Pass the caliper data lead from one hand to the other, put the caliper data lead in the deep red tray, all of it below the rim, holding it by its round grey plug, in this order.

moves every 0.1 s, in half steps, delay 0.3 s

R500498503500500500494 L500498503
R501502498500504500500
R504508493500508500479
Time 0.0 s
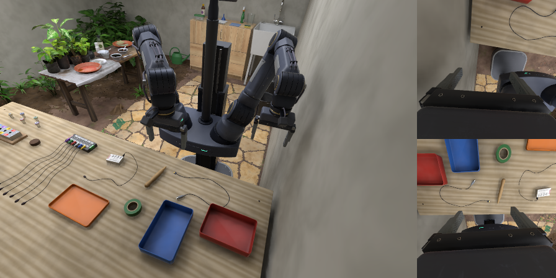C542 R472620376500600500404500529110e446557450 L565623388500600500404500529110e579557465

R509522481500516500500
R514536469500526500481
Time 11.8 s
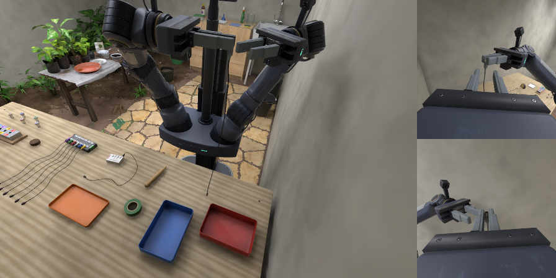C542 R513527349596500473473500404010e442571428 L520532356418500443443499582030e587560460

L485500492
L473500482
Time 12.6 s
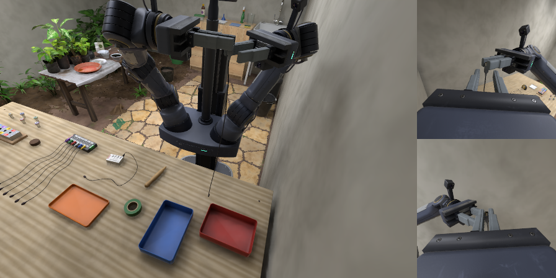C542 R513527349596500473473500404010e442571428 L512533350418500443443499582030e583558454

hold
L497498503498500499470
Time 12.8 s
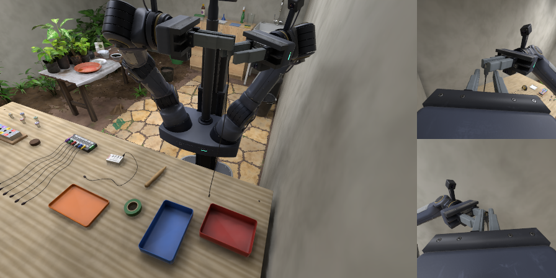C542 R513527349596500473473500404010e442571428 L511533349418500443443499582030e583558453

hold
hold
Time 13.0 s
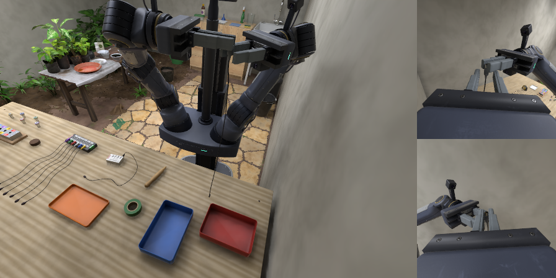C542 R513527349596500473473500404010e442571428 L511533349418500443443499582030e583558453

hold
hold
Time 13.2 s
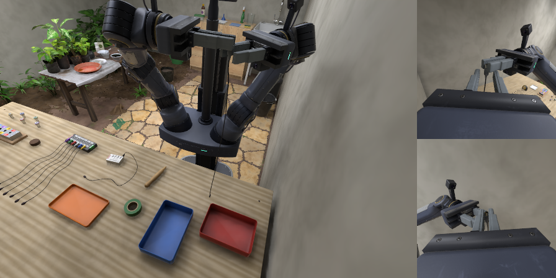C542 R513527349596500473473500404010e442571428 L511533349418500443443500582021e583558453

hold
hold
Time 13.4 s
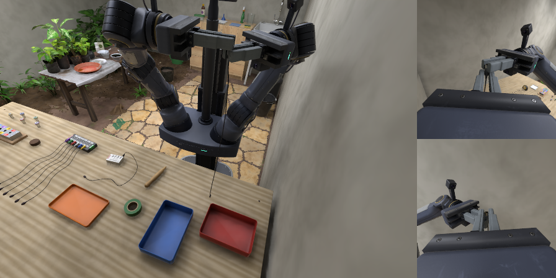C542 R513527349596500473473500404010e442571428 L511533349418500443443500582010e583558453

hold
R499500502500500500520
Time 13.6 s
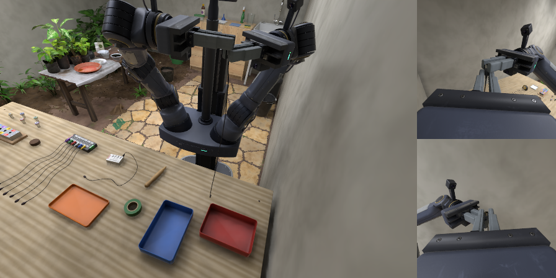C542 R513527349596500473473500404010e442571428 L511533349418500443443500582010e583558453

hold
hold
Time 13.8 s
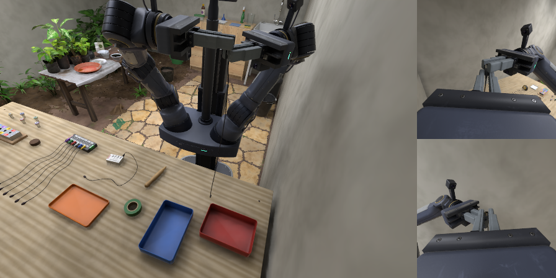C542 R513527349596500473473500404010e442571428 L511533349418500443443500582010e583558453

L499498504500502500500
hold
R499498504
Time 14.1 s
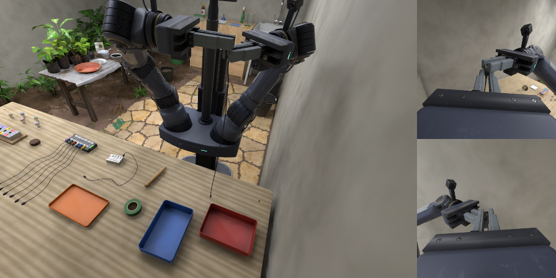C542 R513527349596500473473500404010e442572428 L511533349418500443443500582010e583558453

R491498508
R477498511
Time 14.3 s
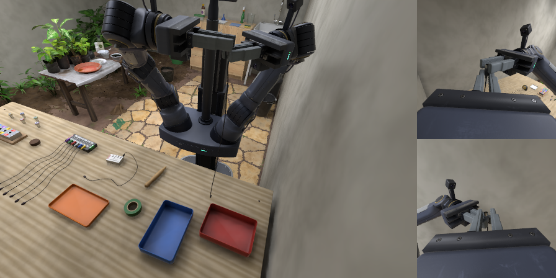C542 R513527349596500473473500404030e442572428 L511533349418500443443500582010e583558453

R457502516 L500498503500498500500
R443508519502500504500 L499498502501496498500
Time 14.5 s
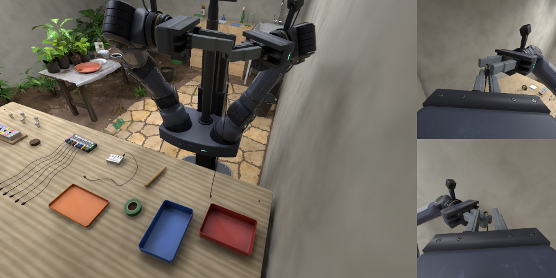C542 R513527349596500473473500404030e441571428 L511533349417500443443500583010e583558453

R440516520505502512500 L498500499504494495500
R444522518507506519500 L501500496505492491500
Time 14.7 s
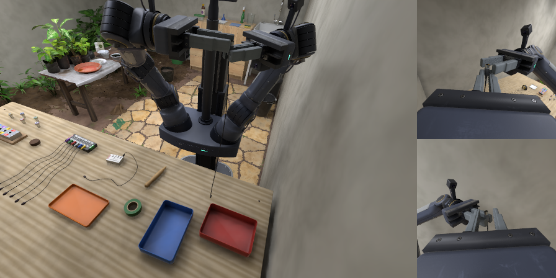C542 R510527350596500473473500404030e437571430 L511533349418500443443500582010e583558453

R453528514509508524500 L504500490509488487500
R456530514510508525500 L503498487513482485500
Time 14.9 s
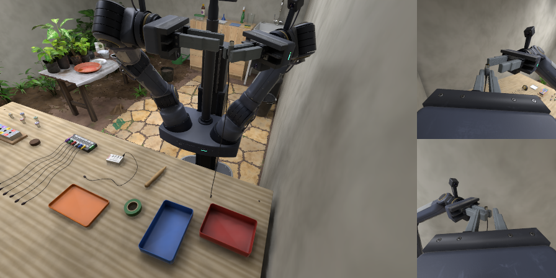C542 R504528352596502472472500404030e433569433 L511533349418501442442500582010e582558453

R456534514512506526500 L504500480514478483500
R456538514510506525500 L506500478516474482500
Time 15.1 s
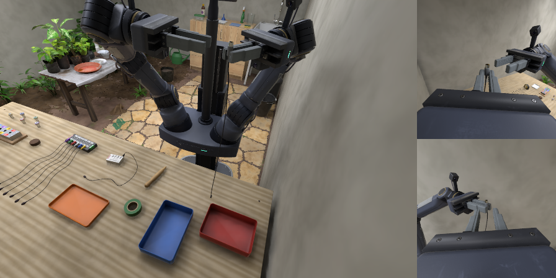C542 R499531353595510470470501405030e432568436 L511533348420505440440500580010e582557452

R461544514510508525500 L505500476516472485500
R461548514510508525500 L507498474515468486500
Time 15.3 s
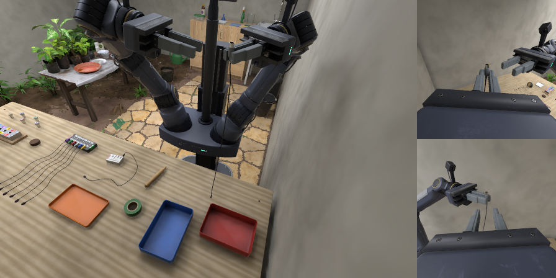C542 R494534354593520468467502406030e431567437 L511533346425513435434500575010e581557451

R464552514510508525500 L508500470511466491500
R465554512510506525500 L508500467505464497500
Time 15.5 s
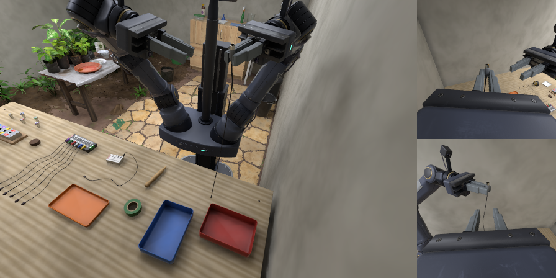C542 R490539355590529467465502406030e430566439 L512533343433521429428500569010e579556448

R467560511512506526500 L508500467499464502500
R470564511512508526500 L508496467490464505500
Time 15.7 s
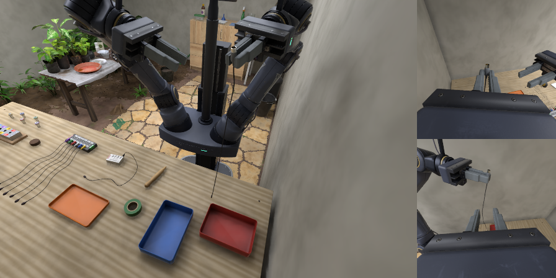C542 R486544356586538466462503408030e429565442 L513533340442528423420500560010e577556445

R471566512510508525500 L507498471483468507500
R473570513510508525500 L504498474481470507500
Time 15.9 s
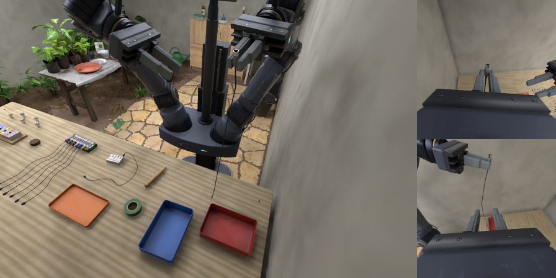C542 R482550357581546465459503409030e428564444 L514533336452529417413500550010e575555443

R472576510510506525500 L506498478481474507500
R476578509510506525500 L504498480482480505500
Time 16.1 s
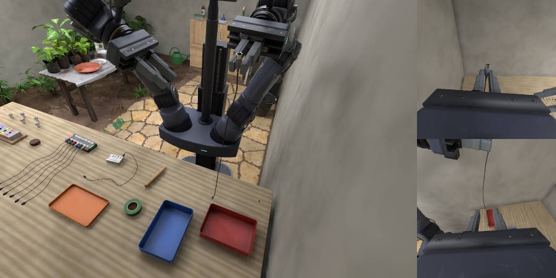C542 R479556358576555465456503410030e427563447 L514533333462525411408500539010e574555443

R479572508510506522500 L505498486485484502500
R484568510508506521500 L502498491487488502500
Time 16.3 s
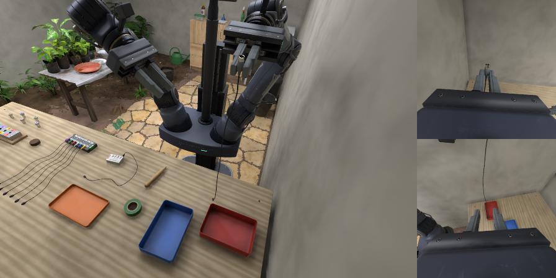C542 R476564359570563465454502411030e426562450 L515533330471518406404500529010e574555442

R486552507507506517500 L502496494490490502500
R490536505505504512500 L501498496493494502500
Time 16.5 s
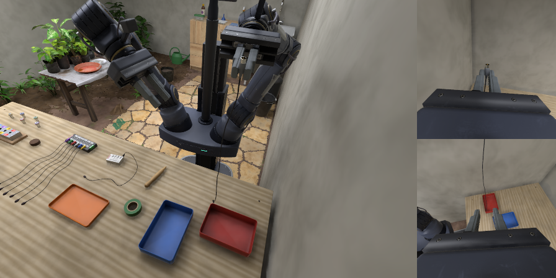C542 R474572360564569466452501412030e426561452 L515533328477512403403500523010e573555442

R496518505
R500508503
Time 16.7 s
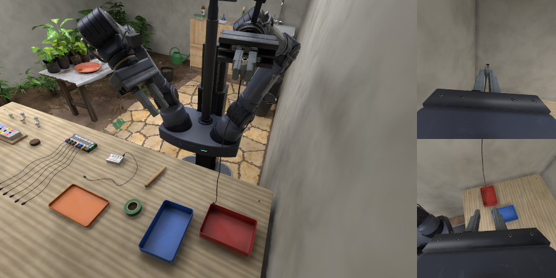C542 R472579360558574467450500413030e426560453 L515533327481508402402500519010e573555441

hold
hold
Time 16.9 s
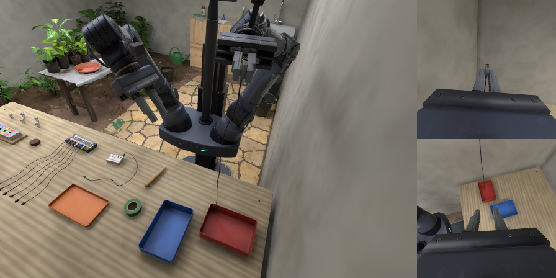C542 R471582360555577467449500414030e426560453 L515533326483505402402500517010e573555441

R500498503 L502498501500498500500
hold
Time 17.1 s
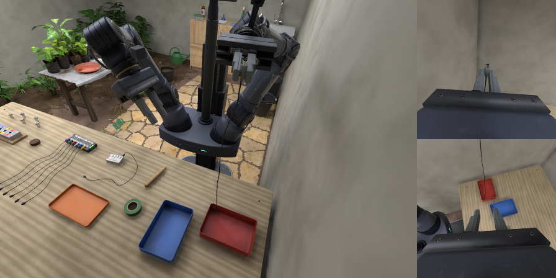C542 R471583360555577467449500414030e426560453 L515533326483505402402500517010e573555441

hold
hold
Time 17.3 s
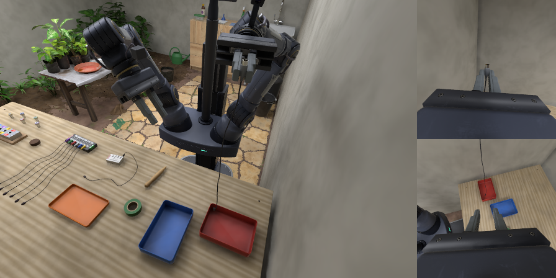C542 R472583360555577467449500414030e426560453 L515533326483505402401500517010e573555441

hold
hold
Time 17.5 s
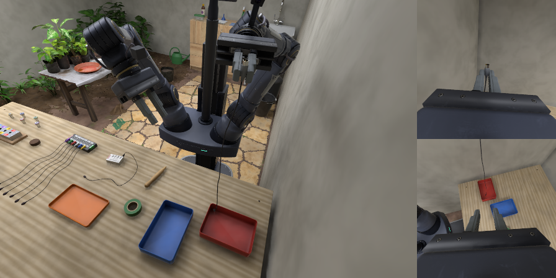C542 R471583360555577468449500414030e426560453 L515533326484505402401500516010e572555441

R503498503 L502500504
hold
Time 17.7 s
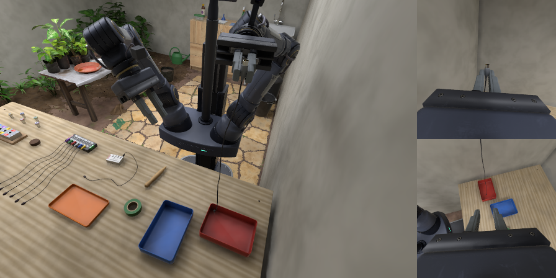C542 R472583360555577468449500414030e426560453 L515533326484505402401500516010e572555441

hold
hold
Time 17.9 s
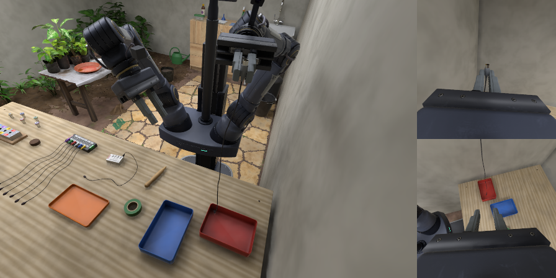C542 R472583360555577468449500414030e426560453 L515533326484505402401500516010e572555441

hold
hold
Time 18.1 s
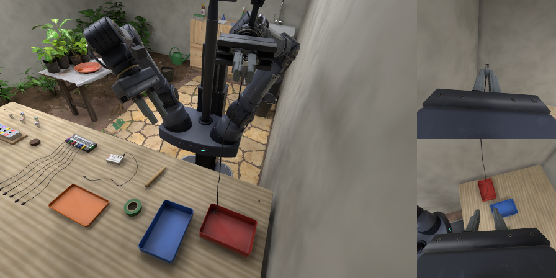C542 R472583361555577467449500414030e426560453 L516533326484505402401500516010e573555441

hold
hold
